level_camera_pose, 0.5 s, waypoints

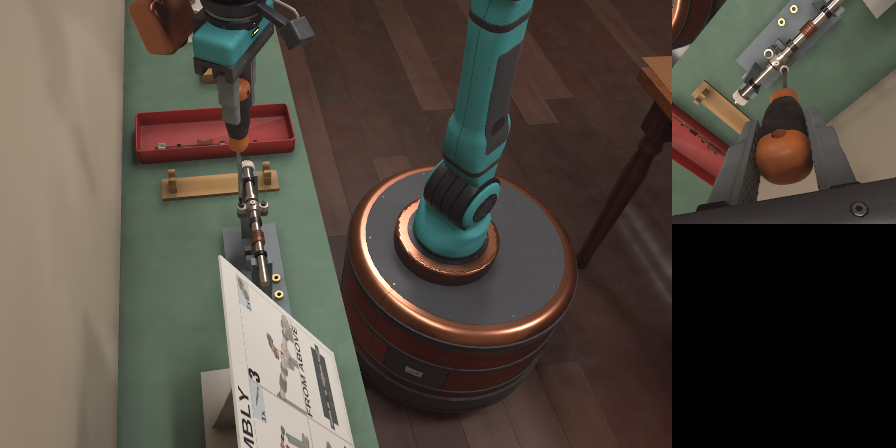R -80 506 627, 0 100 -1, -34 0 -94, 31. Camera 1684, 6 75 66, 100 -8 0
R480627407500600499466500406031

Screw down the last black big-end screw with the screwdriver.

R480626406500600500420500439000
